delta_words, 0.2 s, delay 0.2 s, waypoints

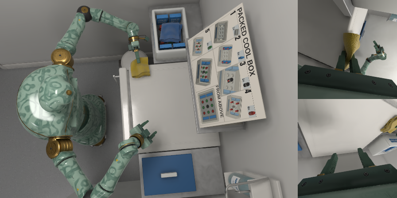R 8 1101 77, 48 73 49, -60 -14 79, 60. L -66 1257 509, 20 30 -93, 7 -95 -29, 13. Base. Camera 1277, 0 98 21, 100 0 0

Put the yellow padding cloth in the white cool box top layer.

R right 0 tipaway 0 L left 9 down 1 near 3 tipaway 0 close 6 B500500500
